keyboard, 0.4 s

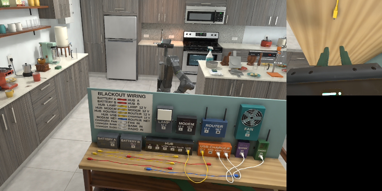R 265 836 1731, -50 86 -6, 13 1 -99, 28. Base. Camera 983, 1 40 92, 100 -2 0

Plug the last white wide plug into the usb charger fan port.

> d70 f42 s45 e7
